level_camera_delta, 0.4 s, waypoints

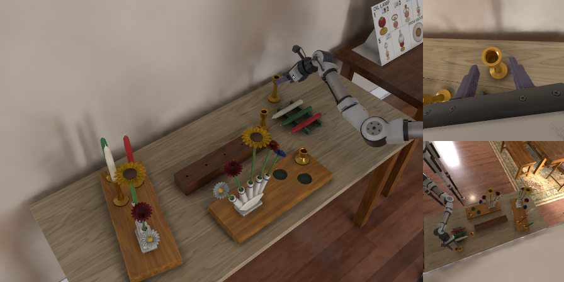R 294 1067 1415, -57 71 42, 59 0 81, 54. Base. Camera 1202, -1 72 70, 100 1 0

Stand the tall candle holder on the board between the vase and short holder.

R476532516500500500500 B500500500
